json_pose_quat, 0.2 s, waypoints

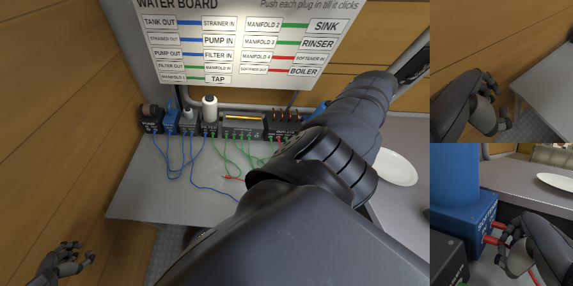R 74 -761 34, 23 -46 -86, -73 -66 16, 0, tips 17 37 105, 19 56 107, 7 44 63, -10 42 56, -22 41 51. L 367 244 152, 18 -47 -87, -93 -36 0, 14, tips 17 -27 106, 17 -67 108, 7 -43 75, -10 -40 66, -22 -39 59. Base. Head -43 54. Camera 100 -47 703, 43 -40 -81, -68 -73 0
{"right": {"position": [0.074, -0.761, 0.034], "rotation": [0.173, 0.889, -0.373, 0.201], "gripper": 0.000, "thumb": [0.017, 0.037, 0.105], "index": [0.019, 0.056, 0.107], "middle": [0.007, 0.044, 0.063], "ring": [-0.010, 0.042, 0.056], "little": [-0.022, 0.041, 0.051]}, "left": {"position": [0.367, 0.244, 0.152], "rotation": [0.146, 0.798, -0.544, 0.214], "gripper": 0.014, "thumb": [0.017, -0.027, 0.106], "index": [0.017, -0.067, 0.108], "middle": [0.007, -0.043, 0.075], "ring": [-0.010, -0.040, 0.066], "little": [-0.022, -0.039, 0.059]}, "base": [0.000, 0.000, 0.000], "head": [-0.753, 0.948]}

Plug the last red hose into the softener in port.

{"right": {"position": [0.070, -0.757, 0.035], "rotation": [0.174, 0.889, -0.369, 0.205], "thumb": [0.021, 0.058, 0.092], "index": [0.024, 0.034, 0.092], "ring": [-0.010, 0.042, 0.057], "little": [-0.021, 0.041, 0.051]}, "left": {"position": [0.368, 0.242, 0.152], "rotation": [0.145, 0.798, -0.544, 0.214], "index": [0.017, -0.066, 0.108], "little": [-0.021, -0.039, 0.059]}, "base": [0.000, 0.000, 0.003], "head": [-0.750, 0.948]}
